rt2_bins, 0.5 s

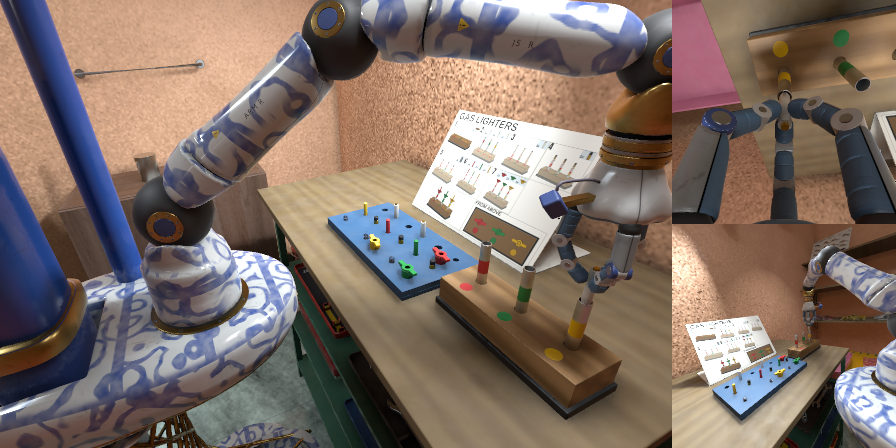R 526 -332 177, 1 0 -100, 63 77 1, 8, tips 0 -11 146, 11 6 146, -10 6 146. Base. Camera 102 -544 456, 33 83 -45, 92 -40 -6

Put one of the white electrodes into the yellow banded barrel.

0 128 128 112 128 128 128 255 128 128 128 128 128 128 128 128 128 128 128 128
